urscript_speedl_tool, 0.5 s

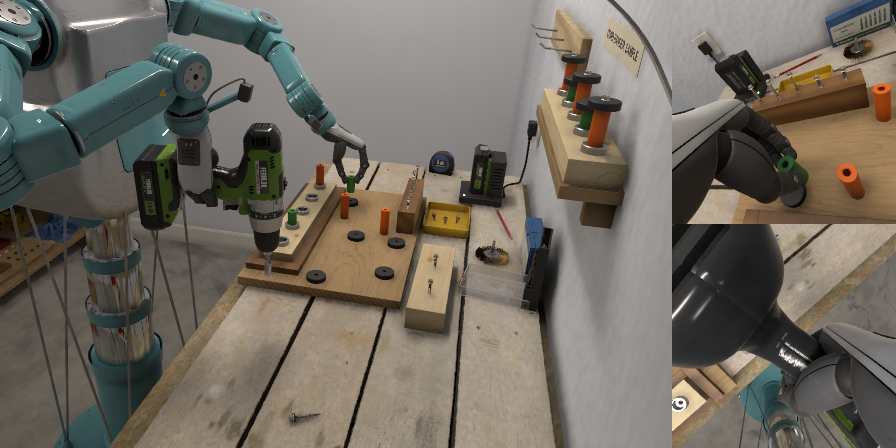R -190 391 922, 9 67 73, -9 74 -67, 0, tips 15 58 109, 21 44 88, 5 37 78. L 55 543 1371, 6 98 -20, -96 0 -29, 12, tips 15 -34 124, 21 -61 125, 4 -62 125. Base. Camera 648, 1 44 90, 100 -3 0

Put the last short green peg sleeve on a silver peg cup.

speedl(in_tool([0.000, 0.000, 0.000, 0.00, 0.00, 0.00]), a=5) # right
rq_move(255) # right
set_thumb([0.000, 0.000, 0.000]) # right
set_index([0.000, 0.000, 0.000]) # right
set_middle([0.000, 0.000, 0.000]) # right
speedl(in_tool([0.003, 0.139, -0.023, -0.23, -0.01, 1.11]), a=5) # left
rq_move(255) # left
set_thumb([0.000, 0.000, 0.000]) # left
set_index([0.000, 0.000, 0.000]) # left
set_middle([0.000, 0.000, 0.000]) # left
set_base([0.000, 0.000, 0.000])
